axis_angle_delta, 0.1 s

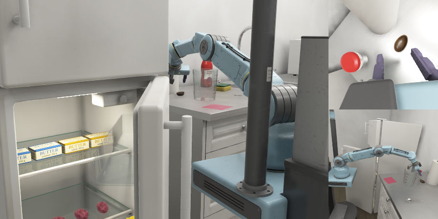R 876 -115 85, 59 -22 -78, -37 -93 -2, 56. Base. Camera -696 784 309, 86 -47 -20, -48 -88 0

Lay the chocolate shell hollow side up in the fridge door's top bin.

position: 0.8 -1.2 -1.9; rotation: -0.30 -0.69 0.66 1.0
base: 0.0 0.0 0.0
